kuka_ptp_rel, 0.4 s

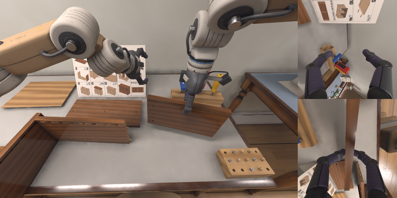R joints 134 10 -113 96 -71 38 10, 386 -128 205, 0 0 -100, -97 26 0, 10, tips 0 -11 145, 0 16 146. L joints 100 14 -76 98 -70 -39 -26, 556 13 256, 77 -36 -54, 58 2 81, 80, tips 0 49 146, 0 -48 146. Torso joints 415. Base. Head 0 44. Camera 113 0 507, 72 0 -70, 0 -100 0

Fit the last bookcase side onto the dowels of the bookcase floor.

R: PTP_REL {A1 5.79, A2 -1.81, A3 -2.53, A4 -2.09, A5 1.43, A6 6.38, A7 14.47}
R: GRIP(0.0)
L: PTP_REL {A1 -0.14, A2 0.03, A3 -0.09, A4 0.00, A5 0.17, A6 -0.09, A7 -0.11}
L: GRIP(79.7)
SET_torso({t1 0.9})
